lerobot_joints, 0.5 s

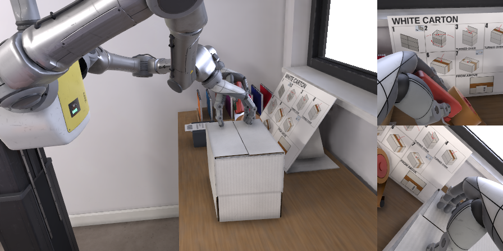R joints 112 40 -117 123 50 -58 120, 599 -2 1027, 0 0 -100, 100 7 0, 67, tips 12 11 134, 24 94 135, 6 94 135, -12 96 131. L joints 38 64 -37 111 58 -55 73, 687 280 1005, 4 -54 -84, -98 -18 7, 16, tips 16 -34 134, 24 -67 136, 7 -66 134, -11 -56 130. Torso joints 751. Base. Camera 429 -822 1365, 3 92 -38, 99 -7 -9
{"right_j1.pos": 111.7, "right_j2.pos": 39.7, "right_j3.pos": -116.9, "right_j4.pos": 123.0, "right_j5.pos": 50.5, "right_j6.pos": -57.7, "right_j7.pos": 119.9, "right_grip.pos": 64, "right_thumb_x.pos": 12.1, "right_thumb_y.pos": 11.4, "right_thumb_z.pos": 134.1, "right_index_x.pos": 24.4, "right_index_y.pos": 93.9, "right_index_z.pos": 135.5, "right_middle_x.pos": 6.3, "right_middle_y.pos": 94.4, "right_middle_z.pos": 134.8, "right_ring_x.pos": -11.6, "right_ring_y.pos": 96.3, "right_ring_z.pos": 131.0, "left_j1.pos": 38.0, "left_j2.pos": 64.2, "left_j3.pos": -37.4, "left_j4.pos": 111.1, "left_j5.pos": 57.7, "left_j6.pos": -55.1, "left_j7.pos": 73.3, "left_grip.pos": 15, "left_thumb_x.pos": 16.0, "left_thumb_y.pos": -34.4, "left_thumb_z.pos": 133.6, "left_index_x.pos": 23.8, "left_index_y.pos": -67.3, "left_index_z.pos": 135.8, "left_middle_x.pos": 6.5, "left_middle_y.pos": -65.7, "left_middle_z.pos": 134.2, "left_ring_x.pos": -10.9, "left_ring_y.pos": -56.5, "left_ring_z.pos": 129.6, "t1.pos": 751.3, "forward.pos": 0.0, "left.pos": 0.0, "turn_left.pos": 0.0}

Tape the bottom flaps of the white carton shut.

{"right_j1.pos": 111.1, "right_j2.pos": 39.5, "right_j3.pos": -117.1, "right_j4.pos": 123.0, "right_j5.pos": 49.7, "right_j6.pos": -57.9, "right_j7.pos": 120.3, "right_grip.pos": 70, "right_thumb_x.pos": 11.3, "right_thumb_y.pos": 7.3, "right_thumb_z.pos": 134.1, "right_index_x.pos": 24.5, "right_index_y.pos": 95.8, "right_index_z.pos": 135.5, "right_middle_x.pos": 6.4, "right_middle_y.pos": 95.4, "right_middle_z.pos": 135.8, "right_ring_x.pos": -11.6, "right_ring_y.pos": 96.4, "right_ring_z.pos": 131.1, "left_j1.pos": 52.2, "left_j2.pos": 56.8, "left_j3.pos": -46.6, "left_j4.pos": 110.7, "left_j5.pos": 51.2, "left_j6.pos": -74.7, "left_j7.pos": 77.8, "left_grip.pos": 1, "left_thumb_x.pos": 18.9, "left_thumb_y.pos": -70.3, "left_thumb_z.pos": 117.2, "left_index_x.pos": 21.4, "left_index_y.pos": -39.4, "left_index_z.pos": 123.9, "left_middle_x.pos": 5.5, "left_middle_y.pos": -52.8, "left_middle_z.pos": 129.1, "left_ring_x.pos": -11.4, "left_ring_y.pos": -56.0, "left_ring_z.pos": 129.7, "t1.pos": 751.0, "forward.pos": 0.1, "left.pos": 0.0, "turn_left.pos": 0.0}
